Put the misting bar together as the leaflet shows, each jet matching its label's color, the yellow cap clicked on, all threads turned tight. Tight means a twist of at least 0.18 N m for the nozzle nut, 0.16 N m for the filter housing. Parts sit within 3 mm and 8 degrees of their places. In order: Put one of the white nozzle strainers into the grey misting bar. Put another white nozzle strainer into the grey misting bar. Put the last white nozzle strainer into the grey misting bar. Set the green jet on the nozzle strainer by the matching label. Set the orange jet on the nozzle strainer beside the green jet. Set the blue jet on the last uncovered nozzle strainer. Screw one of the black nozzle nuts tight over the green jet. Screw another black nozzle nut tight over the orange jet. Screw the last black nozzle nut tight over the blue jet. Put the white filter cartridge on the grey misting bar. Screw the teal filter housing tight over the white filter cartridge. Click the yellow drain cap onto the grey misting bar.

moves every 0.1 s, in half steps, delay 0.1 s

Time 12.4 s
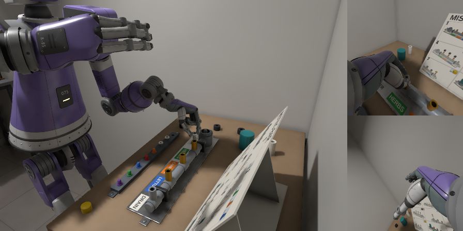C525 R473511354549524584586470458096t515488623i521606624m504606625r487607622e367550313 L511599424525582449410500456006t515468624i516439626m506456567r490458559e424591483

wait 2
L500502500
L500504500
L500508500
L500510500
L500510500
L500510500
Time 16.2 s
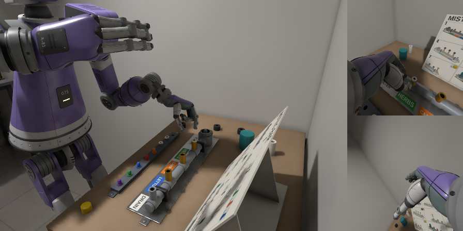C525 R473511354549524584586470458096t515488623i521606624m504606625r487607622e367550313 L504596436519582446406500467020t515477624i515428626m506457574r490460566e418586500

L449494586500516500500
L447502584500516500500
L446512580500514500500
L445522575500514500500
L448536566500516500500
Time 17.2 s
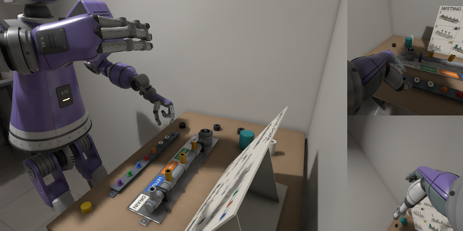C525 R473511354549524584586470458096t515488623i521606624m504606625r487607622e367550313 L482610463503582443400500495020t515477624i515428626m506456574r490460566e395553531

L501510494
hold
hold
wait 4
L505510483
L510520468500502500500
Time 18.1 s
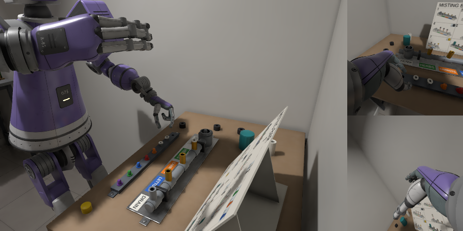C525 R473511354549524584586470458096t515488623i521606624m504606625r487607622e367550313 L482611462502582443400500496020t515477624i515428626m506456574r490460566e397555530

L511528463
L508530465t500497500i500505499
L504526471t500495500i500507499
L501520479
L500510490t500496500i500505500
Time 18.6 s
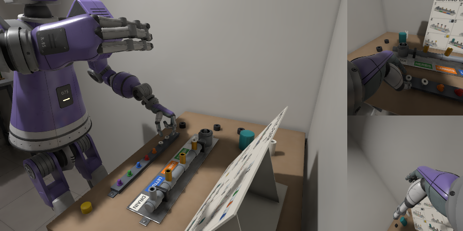C525 R473511354549524584586470458096t515488623i521606624m504606625r487607622e367550313 L484618454502582443400500497014t515474624i515433625m506456574r490460566e399565523

Lt500496500i500504500
L500500500t500496500i500504500
Lt500496500i500504500
Lt500496500i501504500
Lt500497499i500503499
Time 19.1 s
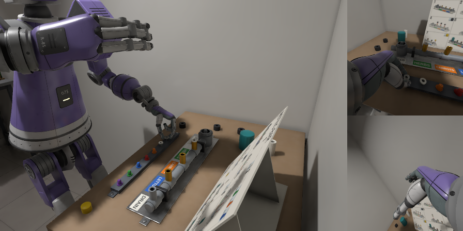C525 R473511354549524584586470458096t515488623i521606624m504606625r487607622e367550313 L484619453502582443400500497007t515470625i515438626m506456574r490460566e399565523

Lt501495498i501505498m500500497r500500497
hold
L500496500t500493499i501507499m500500497r500500497
L500478500t500493499i501506499m500500497r500500497
L503456495m500500497
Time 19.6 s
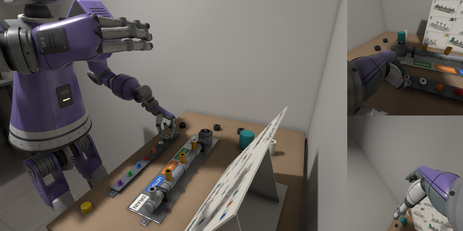C525 R473511354549524584586470458096t515488623i521606624m504606625r487607622e367550313 L484618453502582443400500497006t515469624i516439626m507456571r490460563e398565523

L510438471
L517430445497500500500m500500497r500499498e535532479
L525440423e554554461
L531452405
L535466397
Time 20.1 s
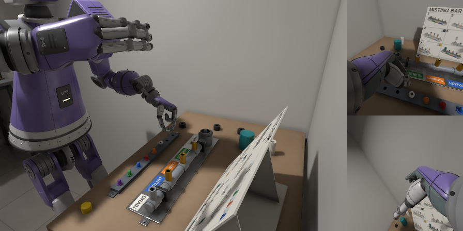C525 R473511354549524584586470458096t515488623i521606624m504606625r487607622e367550312 L488603440502582442400500497006t515469625i516439626m507456567r490459559e409575515

L534476395
L532486397
L530490401
L527496413
L523502430
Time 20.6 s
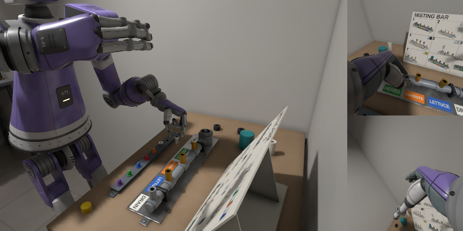C525 R473511354549524584586470458096t515488623i521606624m504606625r487607622e367550312 L497598412502582442400500497006t515469625i516439626m507456567r490459559e426589490

L516506453
L509506470500500500500
L504504486
hold
hold
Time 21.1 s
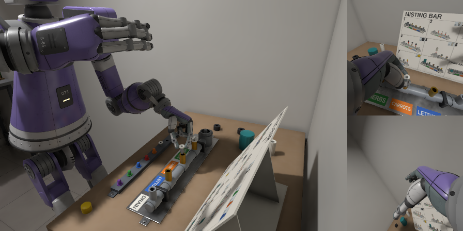C525 R473511354549524584586470458096t515488623i521606624m504606625r487607622e367550312 L500599403502582443400500497006t515469625i516439626m507456567r490459559e429591482

hold
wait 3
L500502500
L500506503
L501508504
L501510504
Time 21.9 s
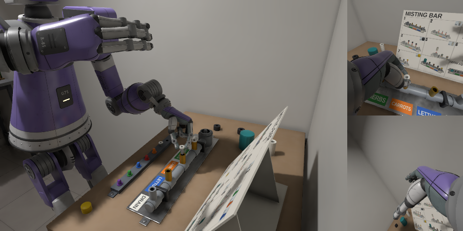C525 R473511354549524584586470458096t515488623i521606624m504606625r487607622e367550312 L500600403502582442400500497006t515469625i516439626m507456567r490459559e429591483

L501510502
L500512500
L500512500
L500512500
L500512500
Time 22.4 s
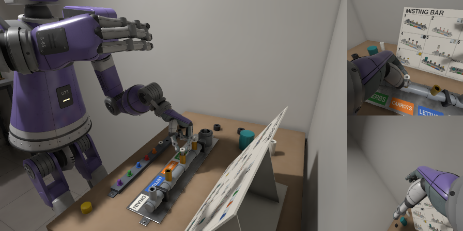C525 R473511354549524584586470458096t515488623i521606624m504606625r487607622e367550312 L500603403502582442400500497006t515469625i516439626m507456567r490459559e427591484

L499512498
L500510500
L500508500
L500508500
L500506500
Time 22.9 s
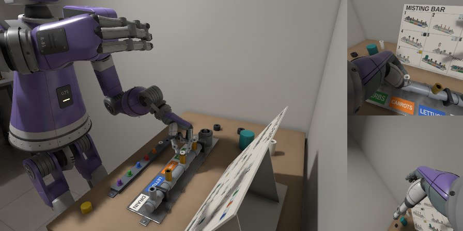C525 R473511354549524584586470458096t515488623i521606624m504606625r487607622e367550312 L500605403502582442400500497006t515469625i516439626m507456567r490459559e426591484

hold
hold
L500502500500502500500t501497499i500503499
Lt499500500i499500500
Lt500501500i500499500
Lt500502500i500498500
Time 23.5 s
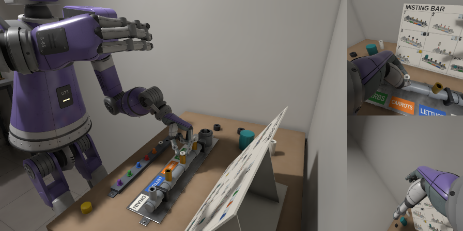C525 R473511354549524584586470458096t515488623i521606624m504606625r487607622e367550312 L500606403501582442400500498008t515470625i515438626m507456567r490459559e426591485

Lt500502500i500498500
Lt500503500i500497500
R500500500 Lt500508500i500491500m500500502r500500503
Lt500507500m500502504r500501505
Lt500504500i500495500r500501505
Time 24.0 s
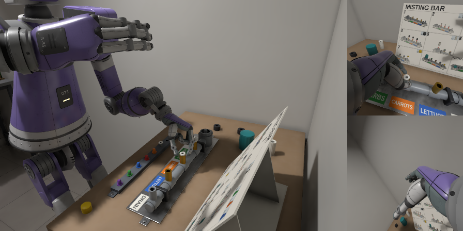C525 R473511354549524584586470458096t515488623i521606624m504606625r487607622e367550312 L500606403501582442400500498019t515477625i516430626m507457568r490459562e426591485

Lm500500505r500500504
hold
L498488504500502500500
L498470510500504500500m499499502
L490466532500506500500e510488538
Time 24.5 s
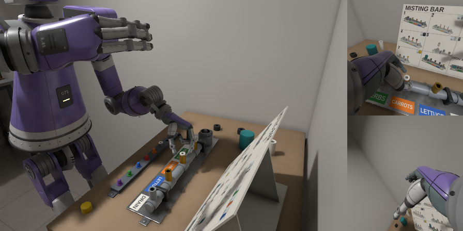C525 R473511353549524584586470458096t515488623i521606624m504606625r487607622e367550312 L500603404500582442400500499020t515478625i516428626m506457574r490459566e427590486

L481470559500506500500i499500500m500500501e496478568
L472480580500508500500
L467488589500508500500
L463496594500508500500
L465500596500508500500
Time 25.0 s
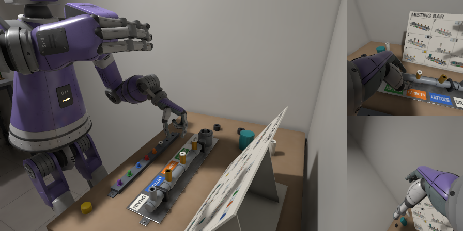C525 R473511354549524584586470458096t515488623i521606624m504606625r487607622e367550313 L492598425497582442400500506020t515478625i515428626m506457574r490459566e421581509

L465506593500508500500
L464512589500506500500
L463522584501506502500
L461530578501508502500
L467538558500508500500
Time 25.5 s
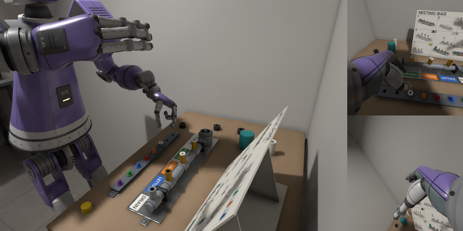C525 R472511354549524584586470458096t515488623i521606624m504606625r487607622e367550313 L482602448493582443401500513020t515478625i515428626m506457574r490459566e406559530

L474544534500508500500
L485538510500506500500
L492530496500504500500
L497516493
L497506497501502502500
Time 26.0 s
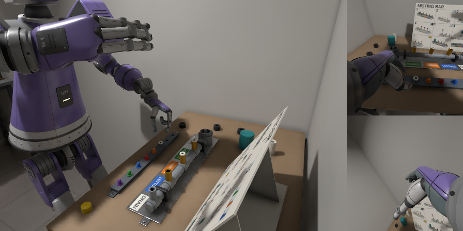C525 R473511353549524584586470458096t515488623i521606624m504606625r487607622e367550313 L478611452490582443402500517020t515478625i515428626m506457574r490459566e404554532

hold
L500500500500500500500
hold
hold
hold
L503510485
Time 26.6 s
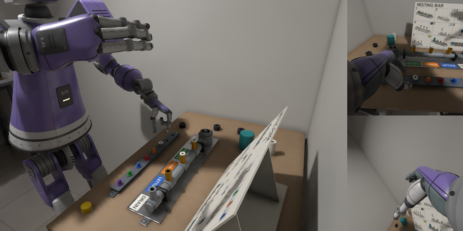C525 R473511353549524584586470458096t515488623i521606624m504606625r487607622e367550313 L478611452490582443402500518020t515478625i515428626m506457574r490459566e405554533

L506520469
L505528462
L501530463t500496500i500505500
L500524472t500494500i500507500
L498518481t500494500i500507500
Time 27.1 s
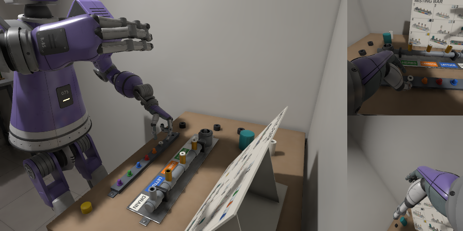C525 R473511353549524584586470458096t515488623i521606624m504606625r487607622e367550313 L479617444490582443402500518017t515476625i515430626m506457574r490459566e405565525

L498510491t500495500i501507500
Lt500495500i501507500
L500500500t500495500i501507500
Lt499497500
Lt500495498i501506498m500500499
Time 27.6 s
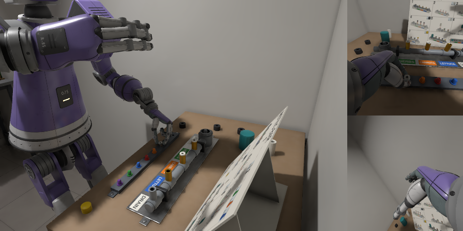C525 R473511354549524584586470458096t515488623i521606624m504606625r487607622e367550313 L478619442490582443402500518007t515470625i516439627m507457574r490459566e405566524

Lt500493498i501507497m500500497r500500497
Lt501491497i501508497
Lt501491498i501509498m500500497r500500497
L500498500m500500497r500500497
L500480497
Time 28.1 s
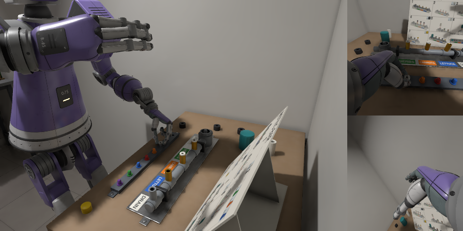C525 R473511354549524584586470458096t515488623i521606624m504606625r487607622e367550313 L478619442490582443402500518006t515469625i516440626m507456571r490459562e405566524

L502458493m500500497r500499497
L504440473
L510436448
L513442425m500500498
L518454411
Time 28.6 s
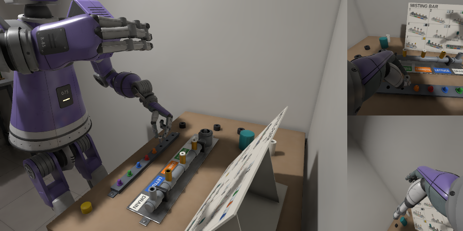C525 R472511354549524584586470458096t515488623i521606624m504606625r487607622e367550313 L480606434490582443402500518006t515469625i516440626m507456568r490458559e409573518

L520466401
L520476398
L519482394
L519486397
L519492400
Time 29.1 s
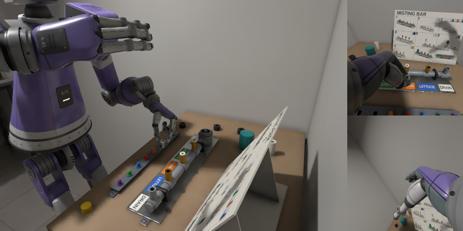C525 R473511354549524584586470458096t515488623i521606624m504606625r487607622e367550313 L485598407490582443402500518006t515469625i516440626m507456566r490458559e424589491

L518496405
L516500418e546508437
L511504434e545500461
L509508454500498500500e532498476
L504506471e520498486
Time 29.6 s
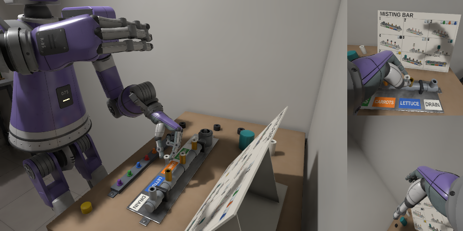C525 R473511353549524584586470458096t515488623i521606624m504606625r487607622e367550313 L489598385490582444402500518006t515469625i516440626m507456566r490458559e434591474

L501504489
hold
hold
L500502500
hold
